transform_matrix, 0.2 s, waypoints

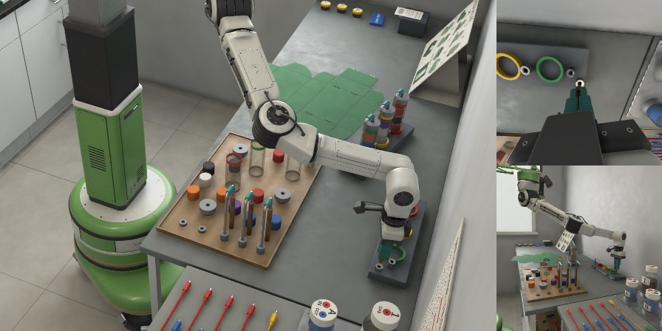R 899 -257 902, 0 0 -100, 27 -96 0, 7. Base. Camera 931 -1434 2121, -26 71 -65, 92 38 6
matrix: 0.964 0.267 -0.004 0.899 0.267 -0.964 0.002 -0.257 -0.003 -0.002 -1.000 0.902; gripper: 0.007
base: 0.000 0.000 0.000

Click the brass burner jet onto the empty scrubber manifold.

matrix: 0.964 0.267 -0.003 0.898 0.267 -0.964 0.001 -0.257 -0.003 -0.002 -1.000 0.899; gripper: 0.000
